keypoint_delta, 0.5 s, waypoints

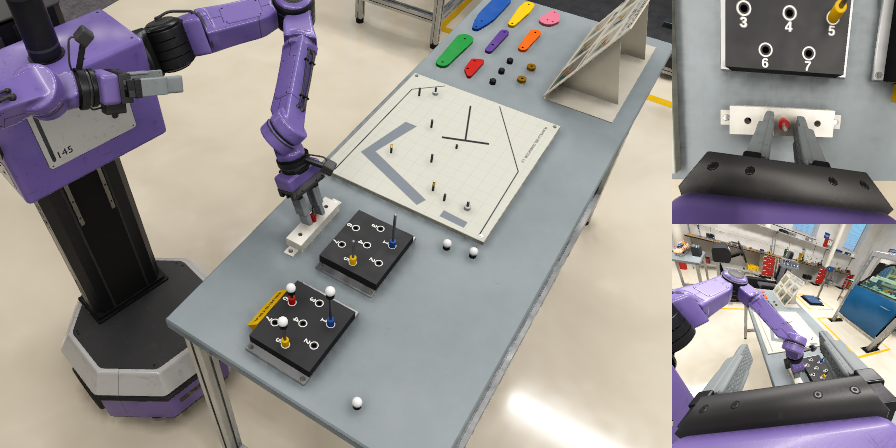R -308 674 942, 84 25 49, 55 -40 -73, 94. L -57 1026 942, 25 94 -21, -65 0 -76, 30. Base. Camera 1869, 0 75 66, 100 0 0

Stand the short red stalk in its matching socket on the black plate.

R500500500 L500494500520499522481500477
